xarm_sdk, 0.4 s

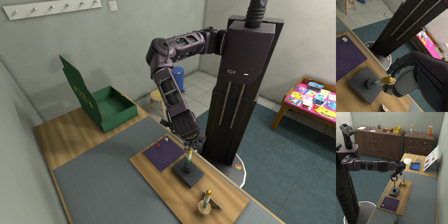R 473 -85 202, 17 -3 -99, -96 20 -17, 22, tips 12 22 104, 20 56 105, 6 57 105, -8 34 55, -18 33 50. Base. Camera 864 35 727, -67 -36 -65, -45 89 -2
arm.set_servo_cartesian([472.8, -85.2, 201.5, -170.2, 0.1, -101.8])
arm.set_gripper_position(234)
arm.move_thumb(12.0, 21.8, 104.4)
arm.move_index(19.9, 56.4, 105.3)
arm.move_middle(5.6, 56.8, 104.9)
arm.move_ring(-8.0, 34.1, 55.3)
arm.move_little(-18.2, 32.8, 49.7)
base.move(0.0, 0.0, 0.0)

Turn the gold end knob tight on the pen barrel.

arm.set_servo_cartesian([471.7, -83.8, 202.0, -170.2, 0.1, -101.9])
arm.move_thumb(12.1, 21.1, 104.5)
arm.move_index(19.9, 56.0, 105.2)
arm.move_middle(5.7, 56.8, 105.0)
arm.move_ring(-8.0, 34.2, 55.4)
arm.move_little(-18.0, 32.8, 49.7)
